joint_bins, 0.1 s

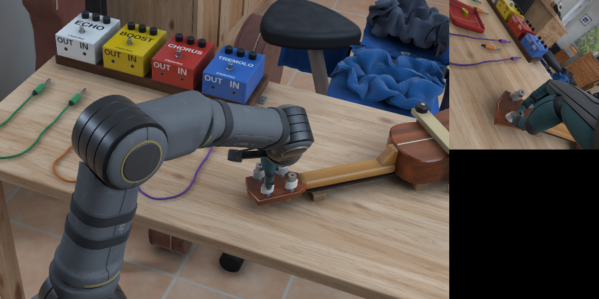R joints 19 7 9 111 39 42 -71, 484 5 76, -1 0 -100, 81 58 -1, 2, tips 12 28 104, 14 50 105, 6 37 54. Torso joints 404. Base. Camera -300 -484 878, 62 47 -63, 63 -77 5

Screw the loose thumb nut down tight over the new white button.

122 123 131 133 90 115 192 2 128 128 128 128 128 128 128 128 128 128 128 128 128
